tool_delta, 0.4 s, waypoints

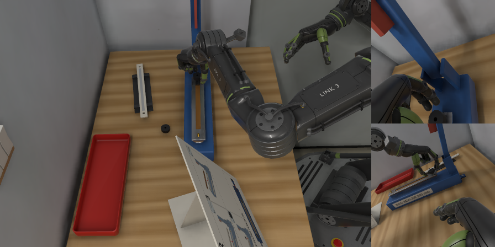R 330 707 809, -24 47 -85, -94 10 32, 96, tips 15 -12 123, 21 106 124, 4 106 125, -13 107 122, -28 104 102. L 1 744 797, 1 100 0, 48 0 -87, 43, tips 15 -17 124, 24 -76 126, 6 -76 125, -10 -40 66, -22 -39 60. Base. Camera 839, -4 78 63, 100 5 0

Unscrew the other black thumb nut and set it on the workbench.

R500500500500500500500t500500500 L500500502500500500486t500493500i500510500m500508500r500500499l500500500 B500500500
